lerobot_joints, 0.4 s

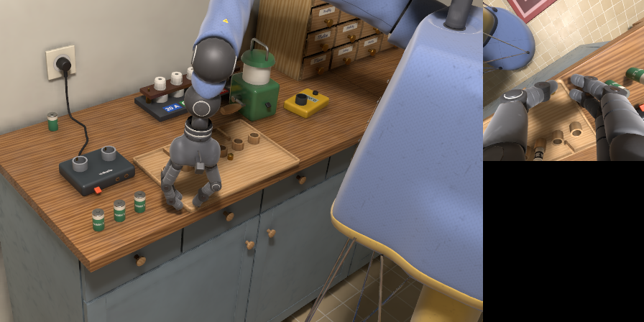R joints 108 -10 -102 113 -69 7 173, 464 287 901, 5 4 -100, 76 65 7, 22, tips 0 -22 176, 15 22 178, -15 23 178. Torso joints 629. Camera -201 1221 1817, 41 -71 -57, -83 -55 9
{"j1.pos": 108.1, "j2.pos": -9.7, "j3.pos": -101.5, "j4.pos": 113.1, "j5.pos": -69.5, "j6.pos": 6.7, "j7.pos": 172.7, "grip.pos": 14, "thumb_x.pos": 0.0, "thumb_y.pos": -22.0, "thumb_z.pos": 176.5, "index_x.pos": 15.2, "index_y.pos": 22.1, "index_z.pos": 177.7, "middle_x.pos": -15.2, "middle_y.pos": 22.6, "middle_z.pos": 177.8, "t1.pos": 628.7}

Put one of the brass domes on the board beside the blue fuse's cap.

{"j1.pos": 104.9, "j2.pos": -8.9, "j3.pos": -99.4, "j4.pos": 114.1, "j5.pos": -72.9, "j6.pos": 2.7, "j7.pos": 172.8, "grip.pos": 13, "thumb_x.pos": 0.0, "thumb_y.pos": -22.7, "thumb_z.pos": 177.1, "index_x.pos": 15.2, "index_y.pos": 20.8, "index_z.pos": 178.2, "middle_x.pos": -15.2, "middle_y.pos": 20.5, "middle_z.pos": 178.4, "t1.pos": 629.3}
